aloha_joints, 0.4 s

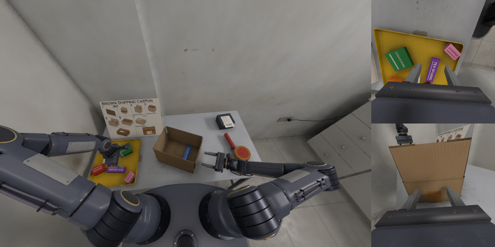R joints 73 78 27 110 35 37 13, 354 -141 90, 36 91 -21, 93 -36 0, 69. L joints 50 35 21 117 -62 33 -63, 342 382 130, -1 0 -100, -99 -14 1, 60. Torso joints 590. Base. Camera 47 -3 866, 61 -2 -79, -4 -100 0
[0.879, 0.620, 0.358, 2.044, -1.074, 0.573, -1.091, 0.54, 1.268, 1.365, 0.480, 1.915, 0.606, 0.638, 0.230, 0.63, 0.590, 0.000, 0.000, 0.000]

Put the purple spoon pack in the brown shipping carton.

[1.044, 0.733, 0.342, 1.920, -1.121, 0.518, -1.430, 0.54, 1.267, 1.366, 0.479, 1.914, 0.605, 0.639, 0.230, 0.63, 0.590, 0.000, 0.000, 0.000]
